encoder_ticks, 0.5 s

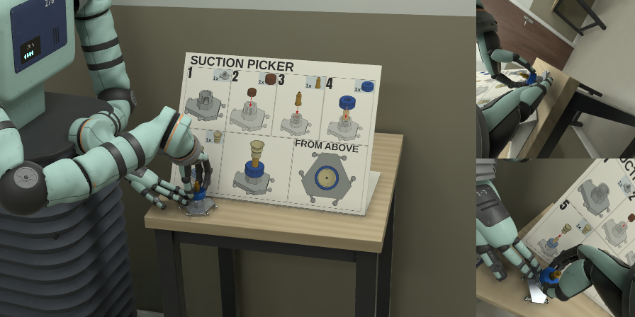R joints 45 30 -51 99 84 -75 -5, 414 -2 44, 0 -1 -100, 10 100 -1, 27, tips 14 21 104, 20 60 105, 6 60 105. L joints 15 6 -65 107 7 -123 101, 306 7 -18, 8 25 -97, -100 -1 -9, 30, tips 47 -87 63, 22 -125 75, 3 -133 80. Torso joints 248. Base. Camera 1039 -1273 827, -34 82 -45, 93 36 -5
2563,2389,1468,3171,3007,1198,1996,27,14,21,104,20,60,105,6,60,105,2213,2118,1310,3265,2132,648,3198,30,47,-87,63,22,-125,75,3,-133,80,248,0,0,2048

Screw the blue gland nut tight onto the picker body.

2500,2377,1483,3261,2764,1185,2339,32,13,18,104,20,63,105,6,63,105,2207,2108,1337,3249,2178,644,3173,13,47,-87,63,26,-97,99,7,-106,103,246,0,0,2048
